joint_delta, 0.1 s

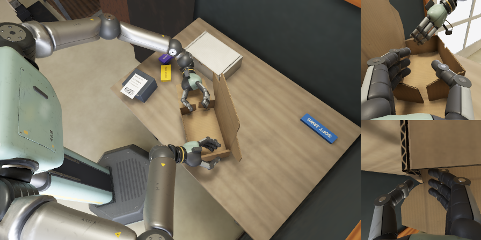R joints 89 35 -126 116 -32 -69 61, 593 -155 91, 82 -4 -57, 5 100 0, 28, tips 0 -24 145, 23 22 147, 0 22 146, -23 22 146. L joints 54 35 -81 59 -28 63 110, 585 62 96, -4 -100 -8, -97 6 -25, 41, tips 0 30 145, 23 -28 147, 0 -29 147, -23 -28 146. Torso joints 779. Base. Camera 496 -374 967, 0 41 -91, 96 -25 -11

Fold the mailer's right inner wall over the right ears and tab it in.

R507500488499513504496492t500505500i500495500m500496500r500495500 L493493498485501508501503t500503500i500500500m500500500r500501500 B500500500
